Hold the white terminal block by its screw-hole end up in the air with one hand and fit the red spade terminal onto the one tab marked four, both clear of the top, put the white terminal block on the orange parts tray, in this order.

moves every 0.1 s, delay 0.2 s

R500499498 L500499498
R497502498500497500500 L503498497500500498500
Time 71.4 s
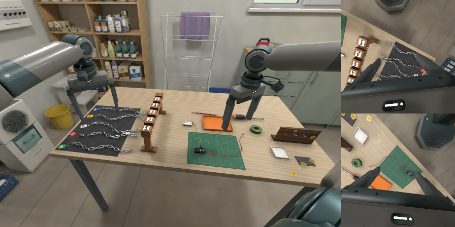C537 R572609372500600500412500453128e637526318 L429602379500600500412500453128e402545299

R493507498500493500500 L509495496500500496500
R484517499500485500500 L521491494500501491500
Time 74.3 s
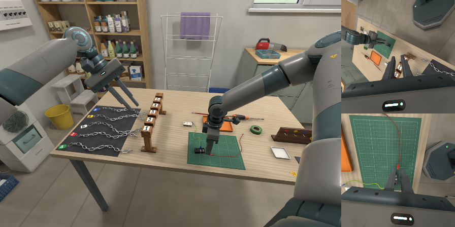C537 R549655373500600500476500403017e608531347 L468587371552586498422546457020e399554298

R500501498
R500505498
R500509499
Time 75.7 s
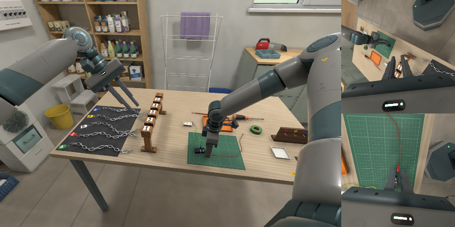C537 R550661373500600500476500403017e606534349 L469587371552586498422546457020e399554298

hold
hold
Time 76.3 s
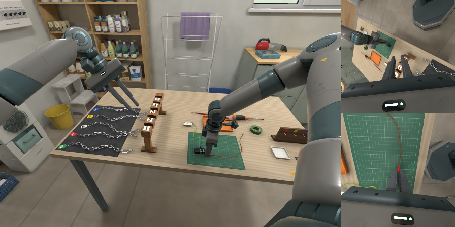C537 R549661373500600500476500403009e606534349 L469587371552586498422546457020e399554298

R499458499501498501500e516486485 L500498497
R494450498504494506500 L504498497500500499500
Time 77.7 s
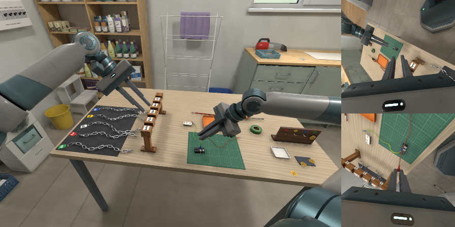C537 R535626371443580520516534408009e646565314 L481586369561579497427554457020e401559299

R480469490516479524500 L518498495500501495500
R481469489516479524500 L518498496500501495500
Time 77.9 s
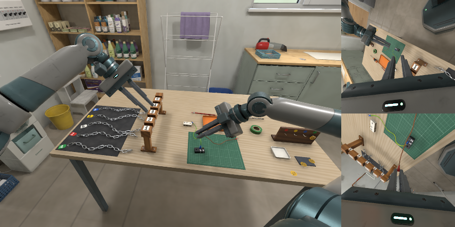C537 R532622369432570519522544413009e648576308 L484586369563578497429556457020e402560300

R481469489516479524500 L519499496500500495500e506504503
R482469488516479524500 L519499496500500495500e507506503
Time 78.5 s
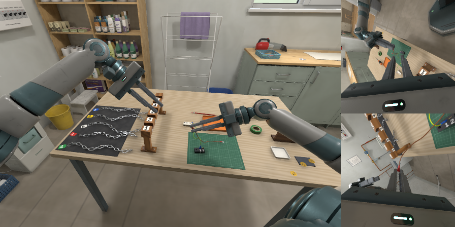C537 R523608365407535504525573437009e642603301 L493586367569573496433561458020e404564301

R485470486516479523500e455544520 L520500496500501495500
R488474487513482520500e460533519 L524507496
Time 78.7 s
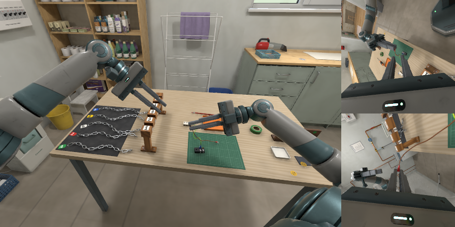C537 R521603363403523495522582447009e637612302 L496585367571571496435563457020e405564301

R491480490510486515500 L529514496500500497500
R495487493506491510500 L530519495
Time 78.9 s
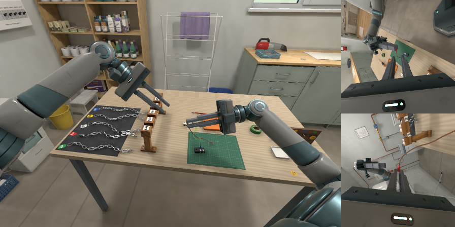C537 R518598361402511485517589457009e630619305 L500585367572569496436564458020e406566301

L528519496
L521516496
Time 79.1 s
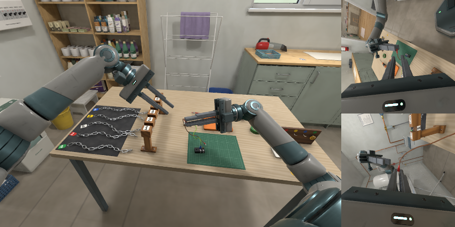C537 R517595359403503477512593464009e624624308 L504588366573568496437565458020e408568302

L514511497
L508506497
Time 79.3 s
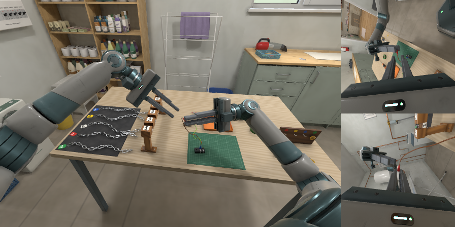C537 R516594359404500473509594466009e622625309 L509591366574567495438566458020e411570303

hold
hold
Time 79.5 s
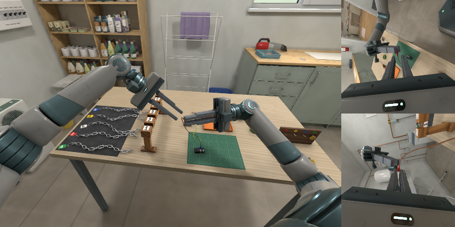C537 R516594359404499473509594467009e621626309 L512593365574567496438566458020e412572303

hold
hold
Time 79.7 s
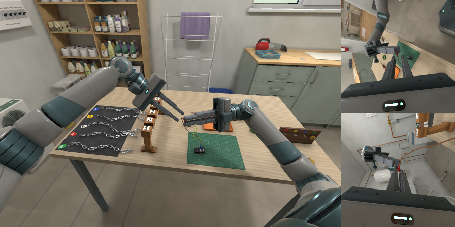C537 R516594359404499473509594467009e621626309 L512594365574567496438566458020e413572303

L501500498
L503501497
L506503497499500500500
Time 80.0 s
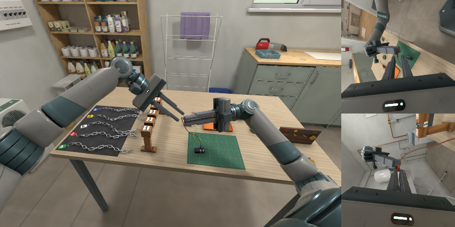C537 R516594359404499473509594467009e621626309 L513594365574567496438566458020e413572303

L508505497
L507505497
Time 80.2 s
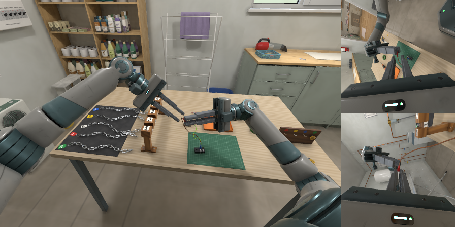C537 R516594359404499473509594467009e621626309 L513594365574567496438566458020e413573303

L506504498
L503502498
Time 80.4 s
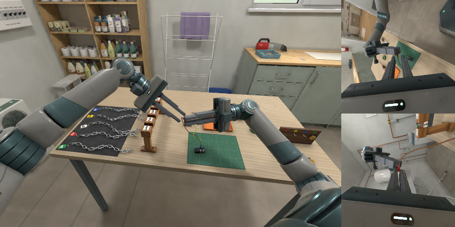C537 R516594359404499473509594467009e621626309 L514595365574567495438566457020e414573303

hold
L500500498
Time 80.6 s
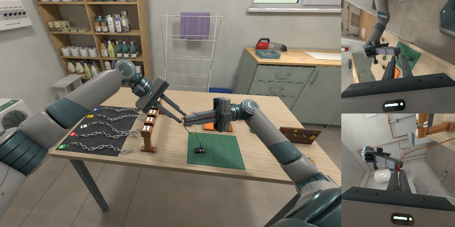C537 R516594359404499473509594467009e621626309 L515596365574567495438566457020e414574304

L500499498500499500480
hold
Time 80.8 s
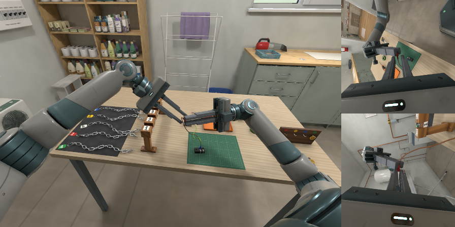C537 R516594359404499473509594467009e621626309 L516597365574567495438566457020e415574304

hold
hold
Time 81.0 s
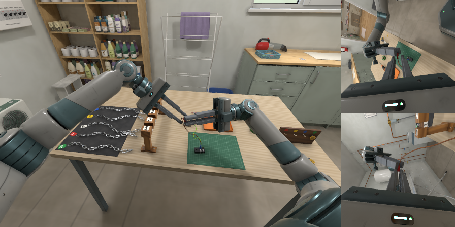C537 R516594359404499473509594467009e621626309 L516597365574567495438566457018e415574304

hold
hold
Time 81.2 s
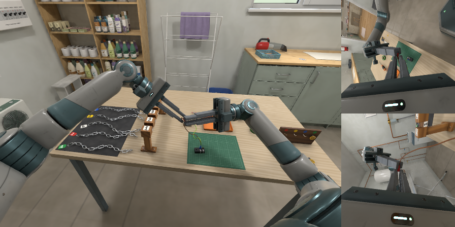C537 R516594359404499473509594467009e621626309 L516597365574567496438566457009e414574304

L499499498500500500510
L499499498500500500506
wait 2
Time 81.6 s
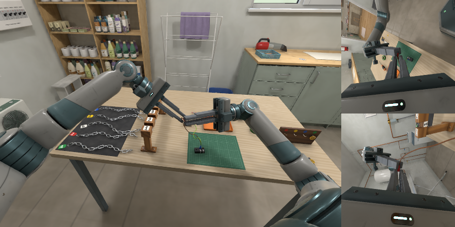C537 R516594359404499473509594467009e621626309 L516597365574567496438565457011e414574304

L500499499
L500500500
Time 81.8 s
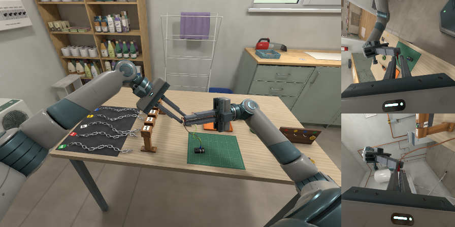C537 R516594359404499473509594467009e621626309 L516597365574567495438565457015e414574303

L500501500
hold
hold
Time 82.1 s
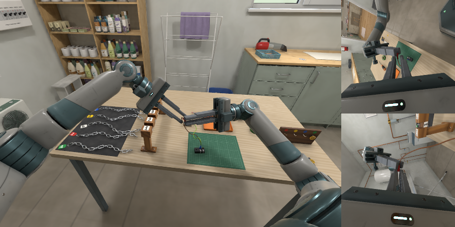C537 R516594359404499473509594467009e621626309 L516597365574567495438565457015e414574304

hold
L500499498500500500485
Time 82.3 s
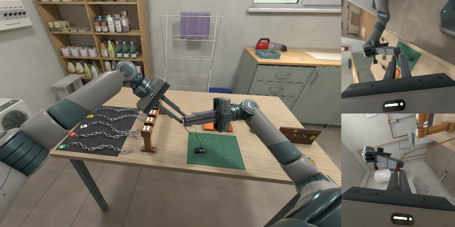C537 R516594359404499473509594467009e621626309 L516597365574567495438565456015e415574304

hold
L499499498
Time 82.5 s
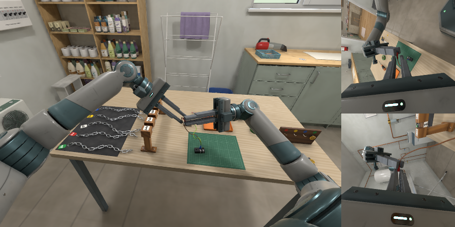C537 R516594359404499473509594467009e621626309 L516597365574567495438565456015e415574304

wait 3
R500499499501501500511
hold
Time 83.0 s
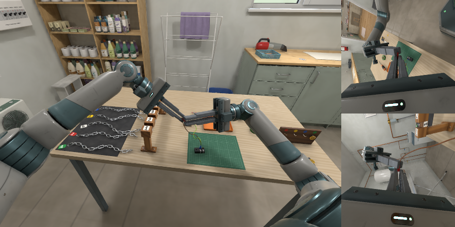C537 R516594359404499473509594467009e621626309 L516597365574567495438565456004e415574304

hold
R499499498500500500500
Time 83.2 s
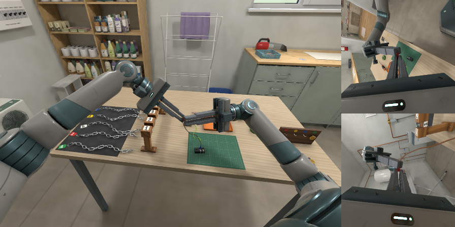C537 R516594359404499473509594467011e621626309 L516597365574567495438565456004e415574304

R501498497 L498498499
R505497495 L496496499
